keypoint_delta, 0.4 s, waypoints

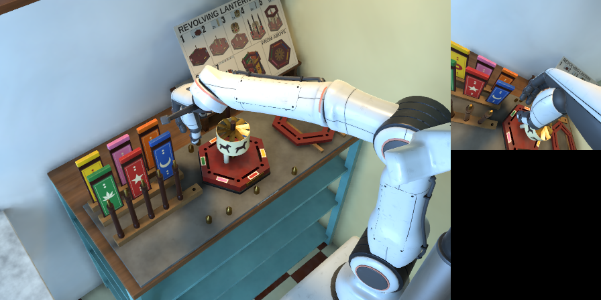R -114 883 839, 0 100 3, -43 -2 90, 28, tips 21 42 177, 34 92 178, 9 91 178, -15 57 94, -30 55 85. Base. Camera 1129, -2 75 66, 100 2 0

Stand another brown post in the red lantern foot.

R457510430513499497488501492t500500500i500500499m500500500r500500500l500500500 B500500500
